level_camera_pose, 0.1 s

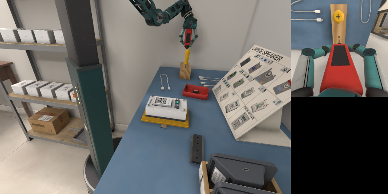R 299 162 1106, 0 100 0, -75 0 66, 37, tips 0 -30 151, 26 15 151, -19 11 151. Base. Camera 1239, 0 48 88, 100 0 0
R575541527500600500425500566037t500500500i500500500m500500500 B500500500

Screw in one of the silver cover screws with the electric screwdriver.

R567539525500600504422497563023t500533483i462478474m535479472
